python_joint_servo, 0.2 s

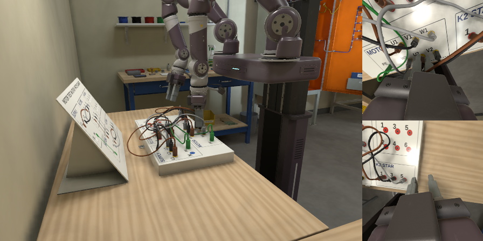R joints 28 39 22 137 -25 -35 -23, 314 -265 944, 33 10 -94, 30 -95 0, 30. L joints -38 33 45 103 38 0 -30, 278 17 894, -1 1 -100, -49 -87 0, 12. Torso joints 831. Base. Camera 635 876 1210, -29 -90 -31, -95 32 -3
right.servo_j([0.495, 0.683, 0.391, 2.383, -0.437, -0.611, -0.407])
right.gripper.move(0.030)
left.servo_j([-0.667, 0.568, 0.784, 1.803, 0.668, -0.003, -0.516])
left.gripper.move(0.012)
torso.move(0.831)
base.move(0.000, 0.000, 0.000)

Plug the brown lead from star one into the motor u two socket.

right.servo_j([0.495, 0.682, 0.390, 2.383, -0.437, -0.610, -0.406])
left.servo_j([-0.665, 0.566, 0.796, 1.793, 0.667, -0.005, -0.516])
left.gripper.move(0.000)
